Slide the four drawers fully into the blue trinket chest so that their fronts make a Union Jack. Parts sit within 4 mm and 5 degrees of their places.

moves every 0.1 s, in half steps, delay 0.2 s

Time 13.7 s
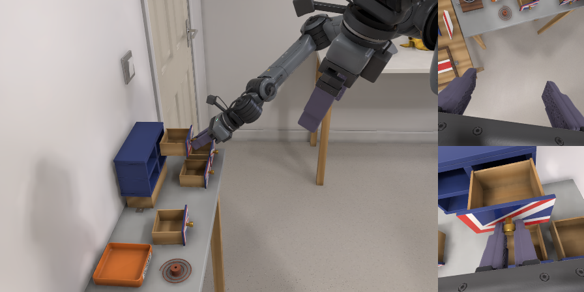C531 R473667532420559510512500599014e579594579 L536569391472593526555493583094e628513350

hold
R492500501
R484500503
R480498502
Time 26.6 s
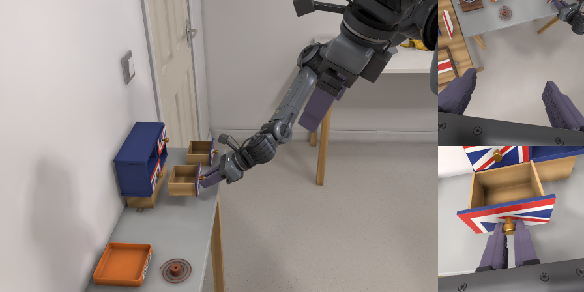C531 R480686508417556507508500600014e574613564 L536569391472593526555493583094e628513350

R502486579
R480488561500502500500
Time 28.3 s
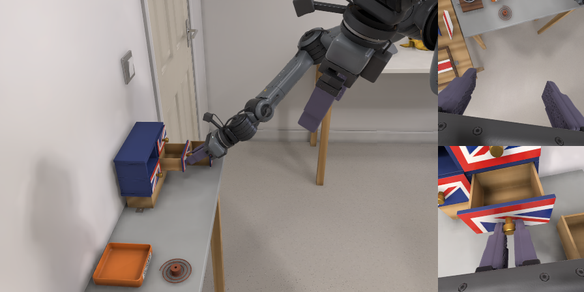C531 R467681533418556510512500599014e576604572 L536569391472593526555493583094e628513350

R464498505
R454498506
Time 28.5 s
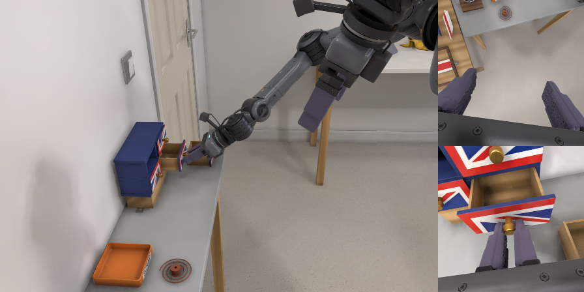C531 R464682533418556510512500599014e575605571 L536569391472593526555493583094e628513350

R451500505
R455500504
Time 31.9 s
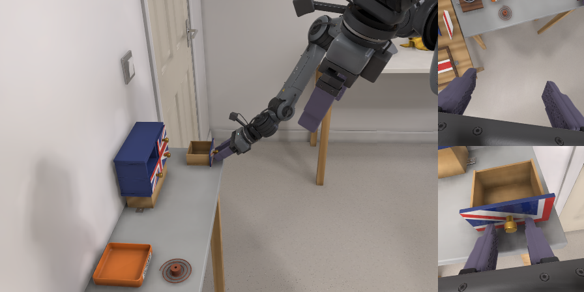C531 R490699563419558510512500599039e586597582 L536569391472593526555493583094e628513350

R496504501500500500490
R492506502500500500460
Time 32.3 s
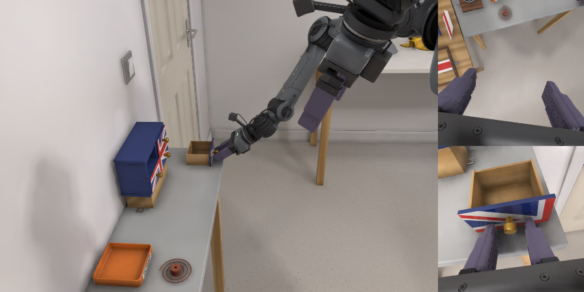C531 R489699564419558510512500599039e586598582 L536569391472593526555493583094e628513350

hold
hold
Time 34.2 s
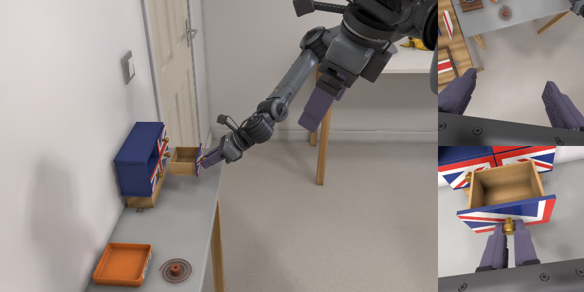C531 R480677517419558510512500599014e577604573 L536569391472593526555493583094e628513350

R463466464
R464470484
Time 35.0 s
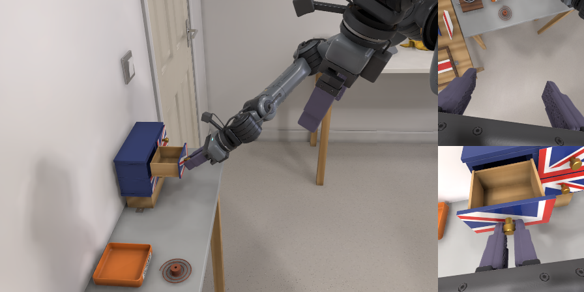C531 R469667503419558509512500599014e571610564 L536569391472593526555493583094e628513350

R480500502
R478500503
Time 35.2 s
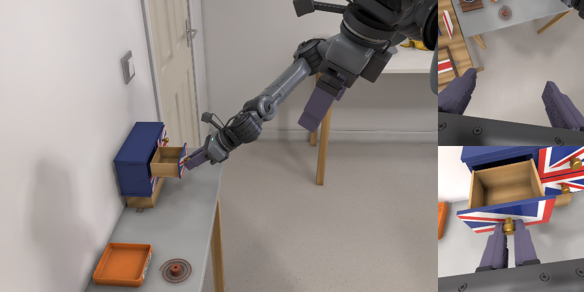C531 R469667503419558509512500599014e571610563 L536569391472593526555493583094e628513350

R476498504
R476500504
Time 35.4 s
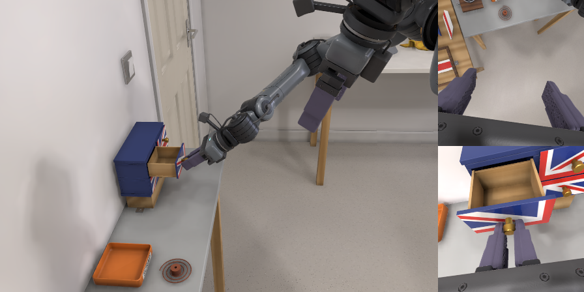C531 R467667504419558509512500599014e570610562 L536569391472593526555493583094e628513350

R476500504
R473498502
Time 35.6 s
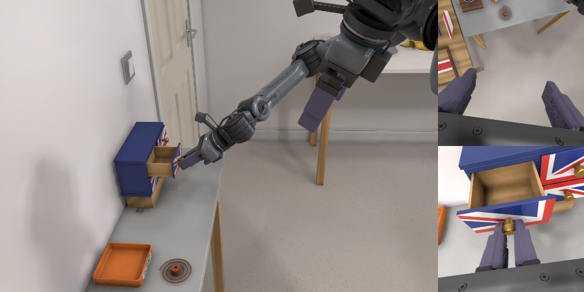C531 R464667504419558509512500599014e569611561 L536569391472593526555493583094e628513350

R463498503
R456500506
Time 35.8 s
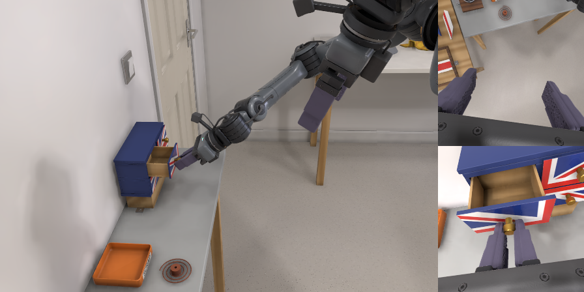C531 R461667505419558510512500599014e569611560 L536569391472593526555493583094e628513350

R451498505
R454498506
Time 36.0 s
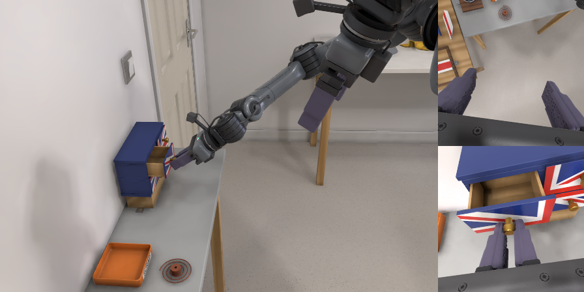C531 R457667505419558510512500599014e567611558 L536569391472593526555493583094e628513350

R464498505
R476500504500500500525
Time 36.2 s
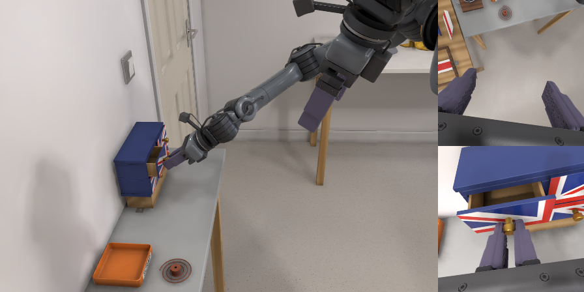C531 R452667506419558509512500599014e565612554 L536569391472593526555493583094e628513350

R488500502
R494500500
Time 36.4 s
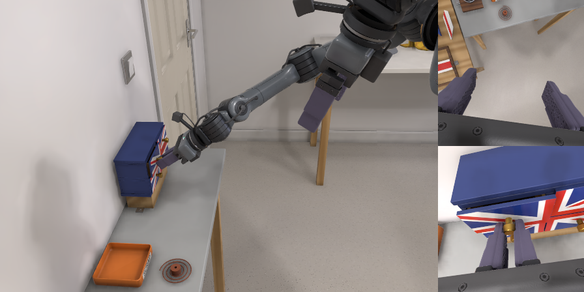C531 R447667506419558509512500599014e563612552 L536569391472593526555493583094e628513350

hold
hold
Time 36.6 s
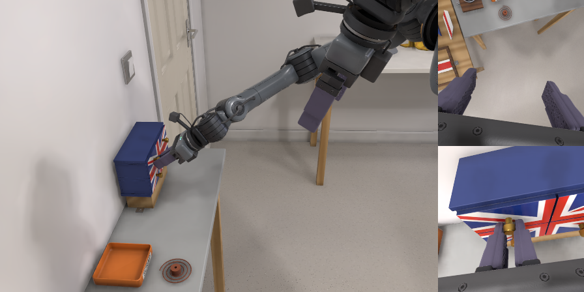C531 R446667507419558509512500599014e562612551 L536569391472593526555493583094e628513350

hold
hold
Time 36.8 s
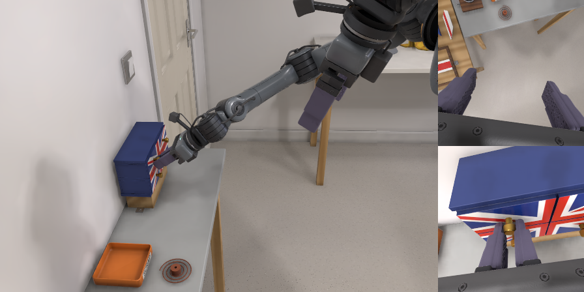C531 R446667506419558509512500599022e562612551 L536569391473593526555493583094e628513350

hold
hold
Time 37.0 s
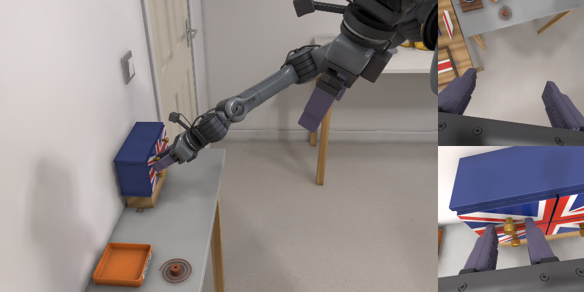C531 R446667506419558509512500599039e562612551 L536569391473593526555493583094e628513350

R515496500
R535490497500500500540
R560480498500500500540
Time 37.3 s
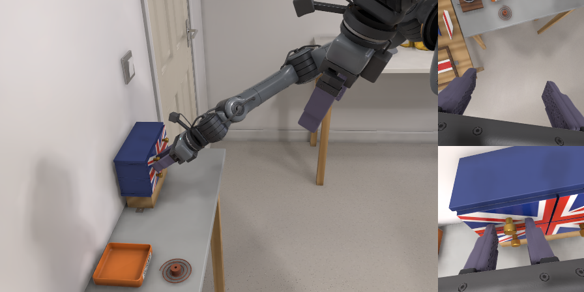C531 R446667506419558510512500599039e562612551 L536569391473593526555493583094e628513350

R571462498500500500540
R572446502500500500540
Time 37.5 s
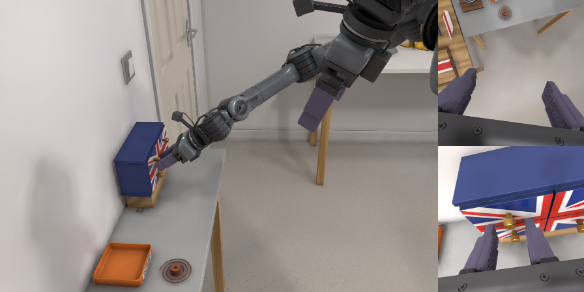C531 R449666506419558509512500599039e564611553 L535569391472593526555493583094e628513350

R568434503500500500540
R563432505500500500535
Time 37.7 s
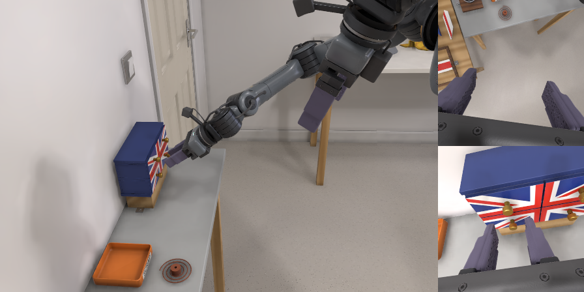C531 R457662506419558509512500599044e567610560 L536569391472593526555493583094e628513350

R555436508
R542452506
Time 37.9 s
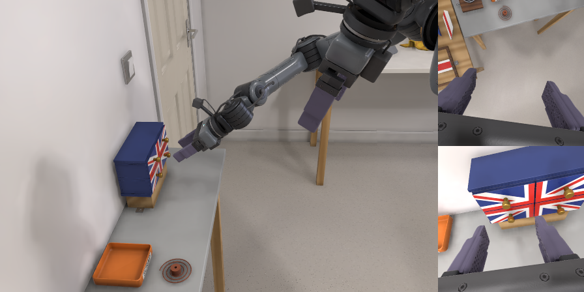C531 R465655506419558509512500599073e570606565 L536569391472593526555493583094e628513350

R528468504
R513484502
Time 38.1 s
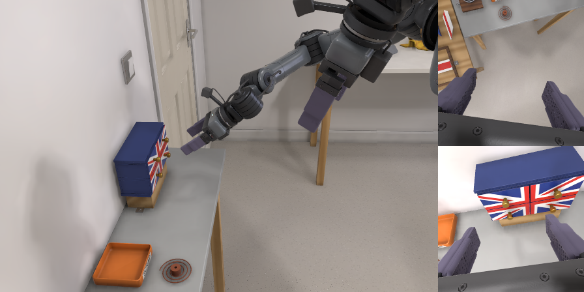C531 R472648507419558509512501599094e573604569 L536569391472593526555493583094e628513350

R503496501
hold
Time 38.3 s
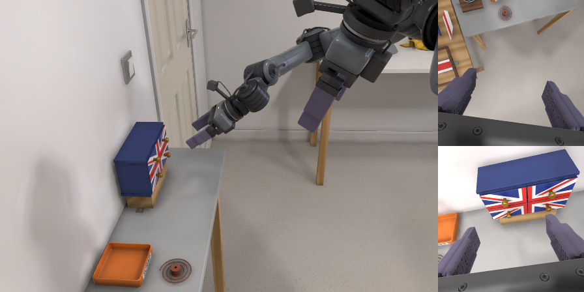C531 R475644507419558509512500599094e574603571 L536569391472593526555493583094e628513350

hold
hold
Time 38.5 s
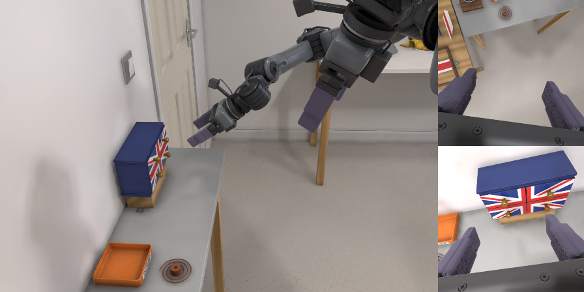C531 R475643507419558509512500599094e574603571 L536569391472593526555493583094e628513350

hold
hold
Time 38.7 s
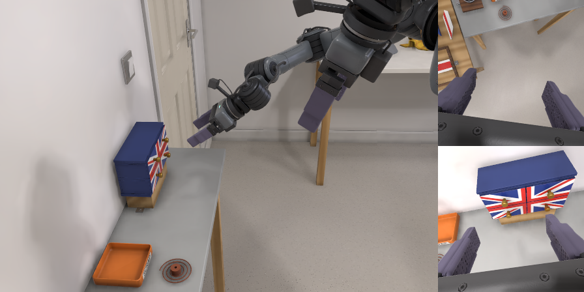C531 R475643507419558509512500599094e574603571 L536569391472593526555493583094e628513350

hold
hold
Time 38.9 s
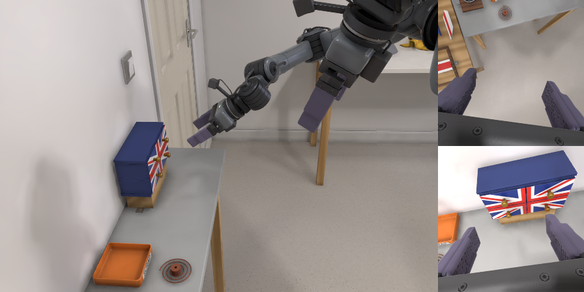C531 R475643507419558509512500599094e574603571 L536569391472593526555493583094e628513350

hold
hold
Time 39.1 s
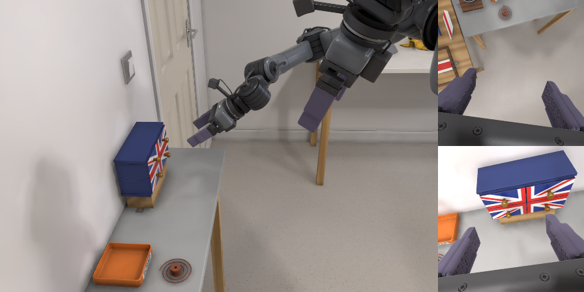C531 R475643507419558509512500599094e574603571 L536569391472593526555493583094e628513350

done
